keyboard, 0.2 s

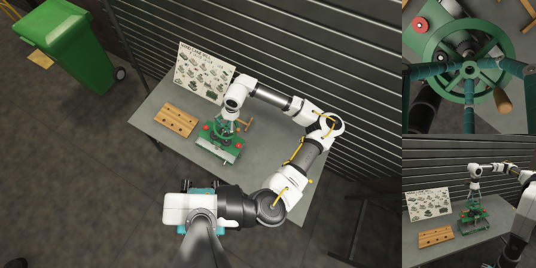R 133 892 388, 0 100 0, 96 0 -28, 25, tips 0 -18 198, 17 10 199, -16 10 199. Base. Camera 1149, 0 93 36, 100 0 0

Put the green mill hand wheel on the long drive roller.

> f4 x15 index -1 0 -1
